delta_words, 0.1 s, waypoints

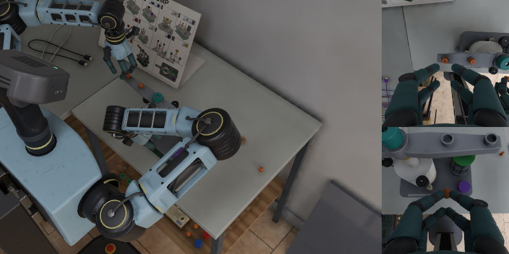R -122 1061 739, 34 87 36, 73 0 -69, 6, tips 19 -8 132, 19 14 132, -19 6 130, -19 -6 130. L -226 973 943, 0 100 0, 75 0 -66, 20, tips 19 19 131, 19 -18 131, -19 -18 131, -19 18 131. Base. Camera 1230, 0 81 59, 100 0 0

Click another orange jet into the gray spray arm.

R up 27 tipnear 7 cw 3 tipleft 7 close 6t500511495i500481492m500488494r500512494 L right 0 open 1t500499500i500500500m500500500r500500500 B500500500
